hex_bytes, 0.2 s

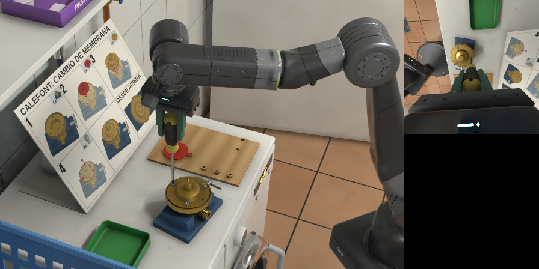R -53 911 1046, 0 100 0, -94 0 33, 31. Camera 1152, 1 66 75, 100 -1 0

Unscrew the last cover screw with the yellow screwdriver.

7FB80082780D7FB556CC0
